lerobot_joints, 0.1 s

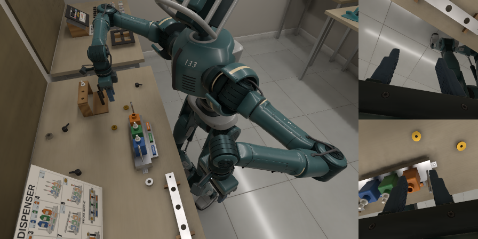R joints 109 51 -103 121 -79 85 -91, 380 -185 1047, 0 1 -100, -35 -94 -1, 36. L joints 123 105 -105 132 -84 108 -150, 258 409 1060, 0 -1 -100, 0 -100 1, 60. Torso joints 436. Base. Camera 480 600 1687, -33 -58 -74, -86 51 -2
{"right_j1.pos": 108.6, "right_j2.pos": 51.2, "right_j3.pos": -102.8, "right_j4.pos": 121.1, "right_j5.pos": -79.1, "right_j6.pos": 84.9, "right_j7.pos": -91.4, "right_grip.pos": 33, "left_j1.pos": 123.1, "left_j2.pos": 105.0, "left_j3.pos": -105.0, "left_j4.pos": 132.4, "left_j5.pos": -83.9, "left_j6.pos": 108.0, "left_j7.pos": -150.3, "left_grip.pos": 54, "t1.pos": 436.0, "forward.pos": 0.0, "left.pos": 0.0, "turn_left.pos": 0.0}

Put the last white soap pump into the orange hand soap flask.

{"right_j1.pos": 107.9, "right_j2.pos": 60.6, "right_j3.pos": -104.2, "right_j4.pos": 117.6, "right_j5.pos": -81.7, "right_j6.pos": 87.0, "right_j7.pos": -101.9, "right_grip.pos": 33, "left_j1.pos": 123.1, "left_j2.pos": 105.0, "left_j3.pos": -105.1, "left_j4.pos": 132.4, "left_j5.pos": -84.0, "left_j6.pos": 108.0, "left_j7.pos": -150.3, "left_grip.pos": 54, "t1.pos": 436.5, "forward.pos": -0.1, "left.pos": 0.0, "turn_left.pos": 0.0}
